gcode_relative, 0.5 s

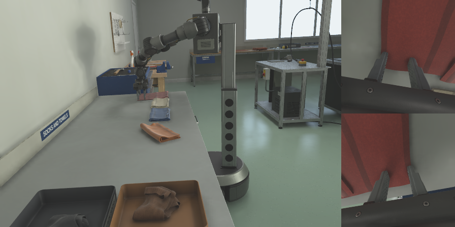R 616 -117 835, 0 0 -100, 98 20 0, 36. L 570 77 836, 0 0 -100, -98 -20 0, 40. Base. Camera -93 2215 1321, 19 -94 -27, -98 -18 -5

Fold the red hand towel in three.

T1 G91 G1 X-10.1 Y-2.1 Z0.9 A-0.1 B0.2 C0.0 S15.9
T2 G91 G1 X-9.5 Y-2.4 Z0.0 A0.0 B-0.1 C0.0 S16.3
